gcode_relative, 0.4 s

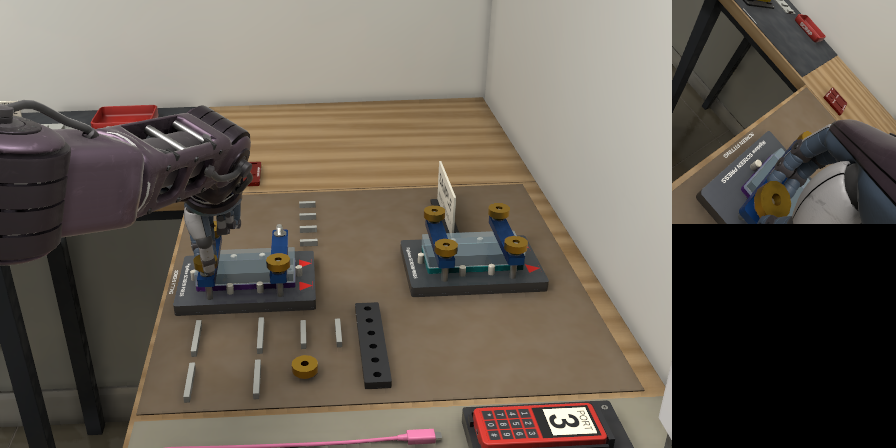R 375 -191 69, 0 -1 -100, 21 98 -1, 20, tips 11 22 104, 20 55 106, 5 54 105, -9 35 47, -18 35 43. Base. Camera 190 -968 537, 36 80 -48, 91 -42 -2

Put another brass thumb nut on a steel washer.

G91 G1 X-0.6 Y-0.2 Z-0.3 A-0.4 B0.0 C-35.5 S4.7
M100 (thumb) -0.9 -1.0 1.0
M100 (index) 0.4 1.0 0.1
M100 (middle) -0.6 1.3 1.1
